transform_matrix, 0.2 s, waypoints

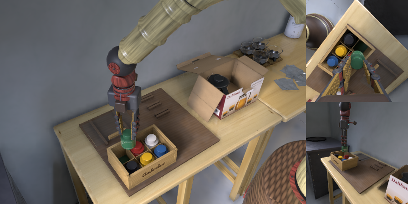R 605 122 926, 0 -1 -100, 90 43 -1, 34. Camera 144 580 1640, 45 -58 -67, -78 -62 1
matrix: -0.434 0.901 -0.003 0.605 0.901 0.434 -0.008 0.122 -0.006 -0.006 -1.000 0.926; gripper: 0.034

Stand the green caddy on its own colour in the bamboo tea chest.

matrix: -0.476 0.879 -0.001 0.609 0.879 0.476 0.005 0.148 0.005 0.002 -1.000 0.926; gripper: 0.029
